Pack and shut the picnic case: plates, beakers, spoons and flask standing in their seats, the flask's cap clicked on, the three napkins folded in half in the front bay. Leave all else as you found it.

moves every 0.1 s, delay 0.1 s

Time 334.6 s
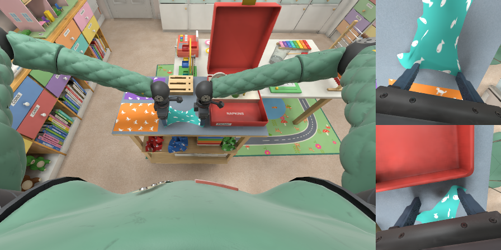C561 R521676357500600500504500400080e637574346 L472676357500600500497500400080e363560344 E500560

R503503493501504500500 L497503493500497501500
R503503493501503500500 L497503493500498501500
R503503495501502500500
R502503497501501500503 L499503497500499500503
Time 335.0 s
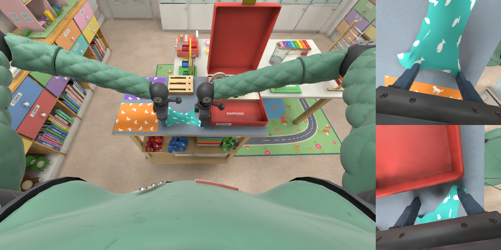C561 R522676355499600500499500400080e639575345 L471676355500600500500500400080e361561343 E500560

L499503498500499501503
L499503498500500501503
hold
hold
hold
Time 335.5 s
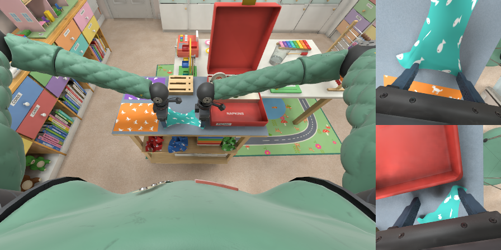C561 R522676355499600499498499400082e639575344 L471676355500600500501500400082e361561343 E500560

hold
R499502498
R498500498
R498499498
R498496499
R499492499e497494503
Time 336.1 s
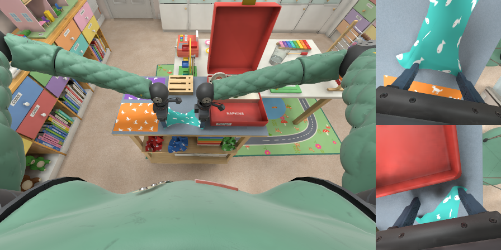C561 R522676354499600500498500400083e639575345 L471676355500600500501500400083e361561343 E500560

R499488499 L499503499500500500497
R499486499
R500486499
R500490499
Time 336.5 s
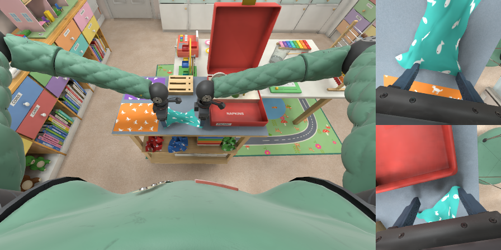C561 R521672354499600500498500400083e639573345 L471676355500600500501500400080e361561342 E500560

hold
hold
hold
L499503499500500501503
hold
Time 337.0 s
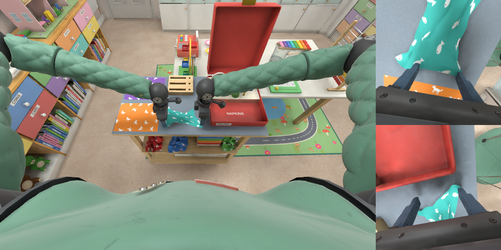C561 R521670354499600500498500400083e639571345 L471676355500600500501500400080e361561342 E500560

hold
R499500499500496500497
R498500499500493500496
R496500498500489500500
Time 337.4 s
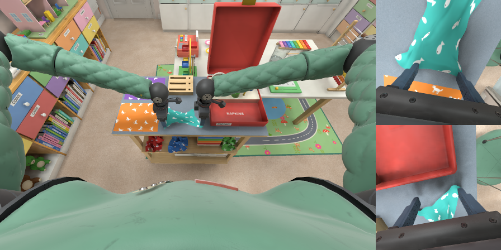C561 R521671354499600500502500400079e639571345 L471676355500600500501500400083e361561343 E500560

R495500497500486499497 L499503498500500500497
R494500497500485499500
R493500497500484500500
R494500496500484500500
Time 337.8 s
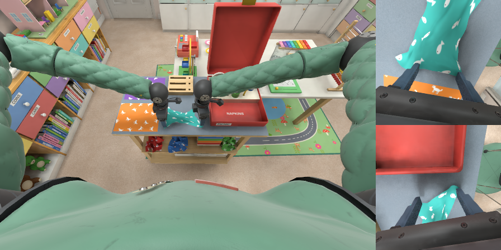C561 R519671353500600500522500402076e636571347 L471676355500600500501500400080e361561342 E500560

R494500496500484500496e490496507 L500503499
R494500497500484500500e491495507
R495500497500485500500e491496506
R496500497500489500500 L500503499500500500503
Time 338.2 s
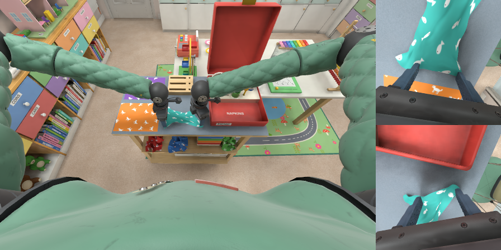C561 R516671352500600500544500410072e633568350 L471676355500600500501500400080e361561342 E500560

R497499498500492500500
hold
R500499499 L499503499500500501500
hold
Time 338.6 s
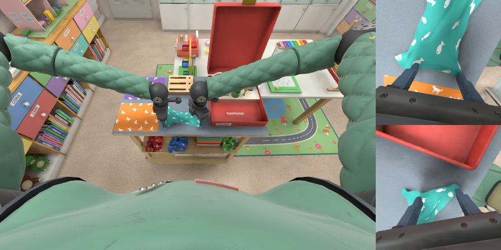C561 R515671352500600500553500415072e631567351 L471676355500600500501500400082e361561342 E500560

L500503498500500501497
hold
L500503499500500500500
hold
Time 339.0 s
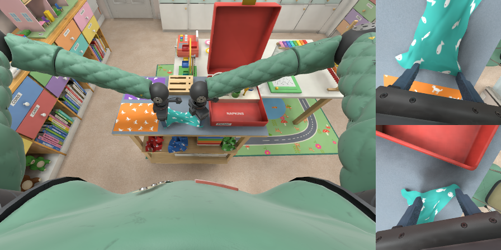C561 R515672352500600500553500415072e631567351 L471676355500600500501500400080e361561343 E500560

hold
R501504498
R501509498
R500510499 L499504499500500500503
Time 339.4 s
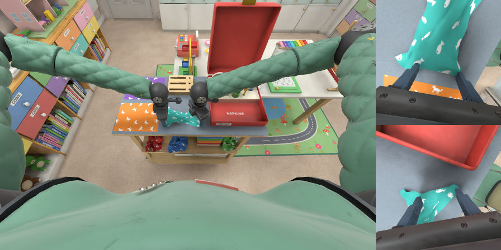C561 R515673352500600500553500415072e631568351 L471676355500600500501500400080e361561343 E500560

R500508499
R500507499
R500506499
R500505499500500500497 L500505498
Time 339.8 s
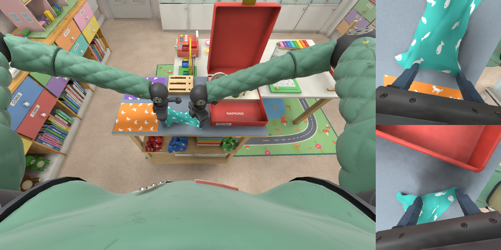C561 R515676352500600500553500415072e630571351 L471676355500600500501500400082e361561342 E500560

hold
R502505500500502500500
R503505500500505500504
R503505500500507500500
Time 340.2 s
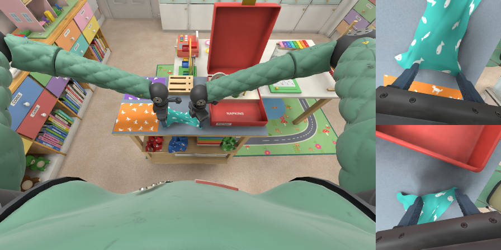C561 R515676352500600500551500414069e630571351 L471676355500600500501500400082e361561343 E500560

R504505501500507500506 L499505498500500501503
R504505501500507500500 L499505498500500501503
R504505501500507500508
R504505500500507500500
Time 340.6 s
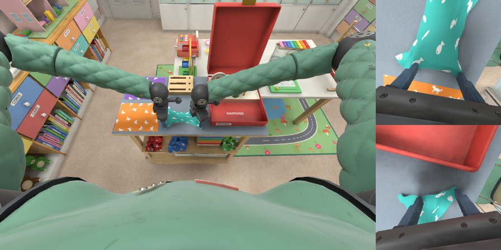C561 R516676353500600500543500410072e632572350 L471676355500600500501500400085e361561343 E500560

R504505500500506500503
R504505500500506499500
R505505500500506499503
R505505500500506500500e501502499 L499505498500501500503
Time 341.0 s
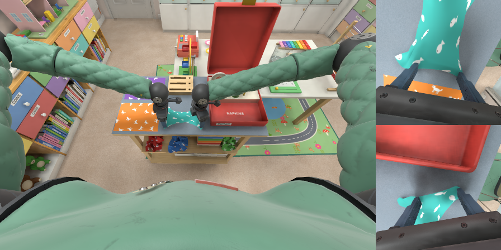C561 R517676353500600500535500406080e633573349 L471676355500600500501500400085e361561343 E500560

R505505500500506500503e500503499
R505505500500506499500
R505505500500506499503 L499505498500500501500
R505505500500506500500
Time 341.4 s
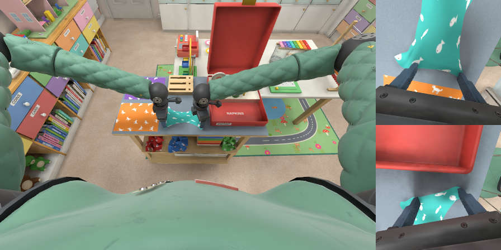C561 R518676354500600500527500404085e634573349 L471676355501600500500500400086e361561343 E500560

R505505500500506500504 L499505498500500501503
R505505500500505499500
R505505499500505499503
R505505500500505499500
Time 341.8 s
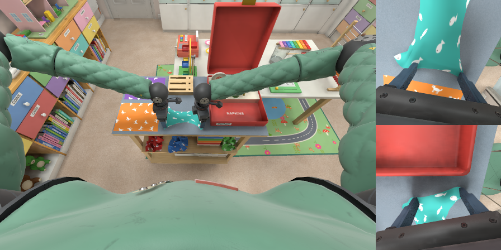C561 R519676354500600500520500402089e635573348 L471676355500600500500500400088e361561343 E500560

R505505500500505500504 L499505498500501501503
R506505500500505500500
R506505500500505499504
R505505500500505499500
